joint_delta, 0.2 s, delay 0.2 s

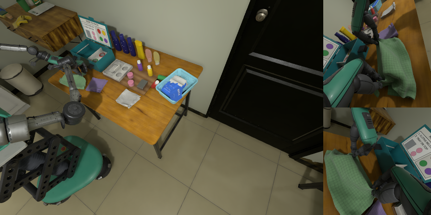R joints 65 21 -57 89 48 -66 8, 583 26 785, 0 1 -100, 71 71 1, 0, tips 15 39 125, 22 51 126, 3 47 125, -13 47 122, -28 49 109. L joints -67 129 55 94 118 -29 -35, 560 174 759, 0 0 -100, -53 85 0, 0, tips 14 -39 126, 21 -53 126, 2 -50 126, -13 -47 122, -28 -49 109. Torso joints 171. Base. Camera 230 -888 1528, 42 30 -86, 48 -87 -7

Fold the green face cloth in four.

R517496505538501456533500t504536481i496479489m502490493r500500500l500501500 L628503393546534524556500t506460480i498524489m503511494r500500500l500499500 T503 B500500500
